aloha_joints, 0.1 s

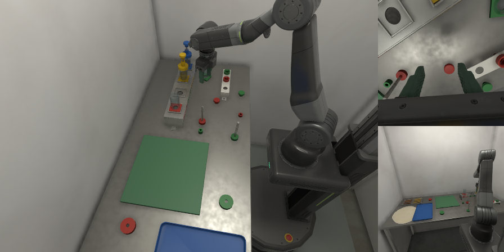R joints 25 36 78 0 66 1, 506 -278 155, 0 1 -100, -44 -90 -1, 55. Torso joints 466. Base. Camera 433 556 824, 12 -61 -78, -99 -17 -2
[0.435, 0.629, 1.366, 0.008, 1.143, 0.023, 0.50, 0.466, 0.000, 0.000, 0.000]

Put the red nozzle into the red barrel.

[0.540, 0.649, 1.403, 0.000, 1.088, 0.091, 0.50, 0.466, 0.000, 0.000, 0.000]
